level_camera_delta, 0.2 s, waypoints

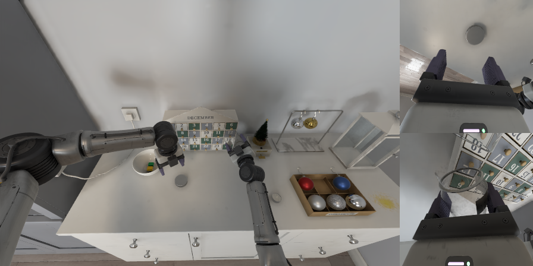R 169 517 494, -19 0 98, -80 58 -16, 71. L -116 521 364, 0 100 0, 86 0 51, 76. Base. Camera 1524, 0 68 73, 100 0 0

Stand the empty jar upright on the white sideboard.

R481497496504500480490 L500500500500500500500
